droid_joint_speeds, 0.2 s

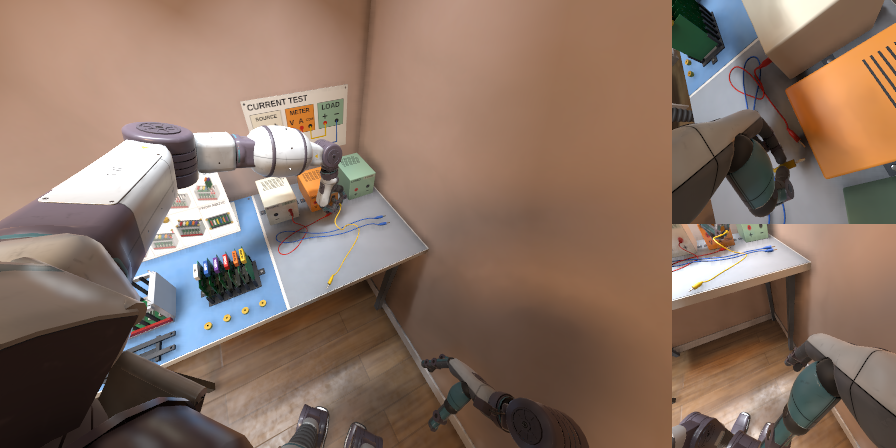R joints -30 13 10 134 40 -80 13, 231 -201 -22, -35 45 -82, 93 4 -37, 119, tips 21 -14 152, 30 130 154, 6 130 154. L joints 83 40 -100 77 -84 70 -4, 743 221 61, 38 -50 -78, 70 -40 60, 0, tips 25 -43 133, 28 -69 136, 9 -55 82. Torso joints 569. Base. Head 19 49. Camera 101 25 723, 62 21 -76, 32 -95 0

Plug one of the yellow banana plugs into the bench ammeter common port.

[0.00, 0.00, 0.00, 0.00, -0.01, 0.00, 0.00, 0.00, 0.000, 0.000, 0.000, 0.000, 0.000, 0.000, 0.000, 0.000, 0.000, -0.02, -0.05, 0.06, -0.28, 0.15, 0.10, -0.26, 1.00, 0.002, -0.005, -0.004, 0.000, 0.005, 0.000, 0.000, -0.005, -0.003, 0.000, 0.000, 0.000, 0.00, 0.00, 0.00]
